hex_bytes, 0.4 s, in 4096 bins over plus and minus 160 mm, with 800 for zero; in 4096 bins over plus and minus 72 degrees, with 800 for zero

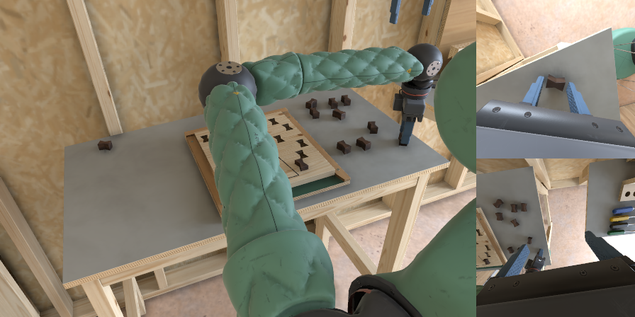R 463 362 1103, 0 100 0, 90 0 44, 110. L 419 611 875, 0 100 0, -28 0 -96, 46. Camera 641, -4 61 79, 100 6 0

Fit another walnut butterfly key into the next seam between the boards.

7FE80380080080080100080480582C7FB800802FFF
